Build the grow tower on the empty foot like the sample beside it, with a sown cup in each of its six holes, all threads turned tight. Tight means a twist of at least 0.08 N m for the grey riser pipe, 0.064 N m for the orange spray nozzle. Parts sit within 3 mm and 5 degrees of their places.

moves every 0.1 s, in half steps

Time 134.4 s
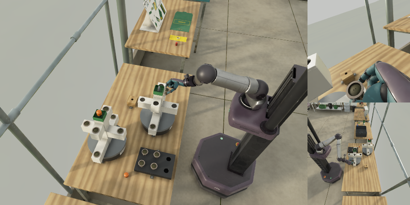C551 R528788507430561462452500588016t515525624i515567625m507545563r490542556l478542551e571692448

R462518511498534501500
R482508505
hold
hold
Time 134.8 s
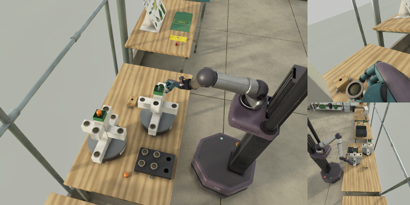C551 R523790509425560472465501594016t517525624i515567625m507545563r490543556l478542551e571693444

hold
hold
R502518499t499508498
R502534499
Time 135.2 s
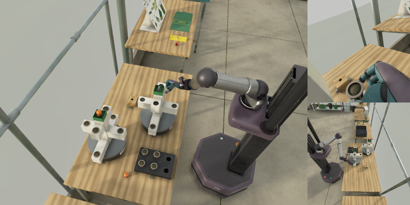C551 R523791509425560472465501594016t516525624i515567625m507545563r490543556l478542551e571693443

R503548501
R503546501
R504540499
R504532499e489534498
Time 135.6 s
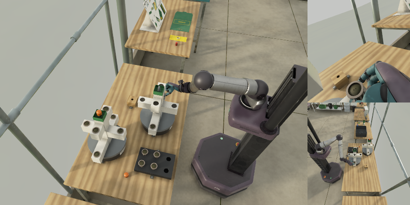C551 R523798509425560472465501594016t515525624i515567625m507545563r490543556l478542551e568699445

R503520501
hold
hold
hold
hold
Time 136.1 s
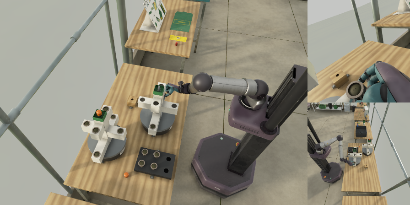C551 R523800509425560472465501594016t515525624i515567625m507545563r490543556l478542551e567703444

hold
R503500501
hold
R504500502
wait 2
R503498501t500504499i500497499
Rt499500500i500499500
R503496501t500498500i500502500
